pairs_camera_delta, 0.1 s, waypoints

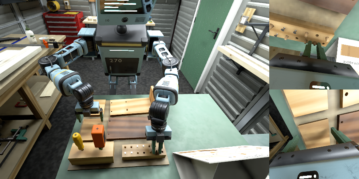R -248 172 728, -4 78 63, 100 -2 9, 110. L 105 291 606, -2 97 25, 100 0 8, 19. Base. Camera 1461, 4 -78 -63

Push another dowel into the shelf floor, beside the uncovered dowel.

R: position x=+0 y=+0 z=+1 rotation rx=+0.1 ry=+0.2 rz=+0.4 | L: position x=+0 y=+0 z=+0 | base forward=+0 left=+0 turn_left=+0.0
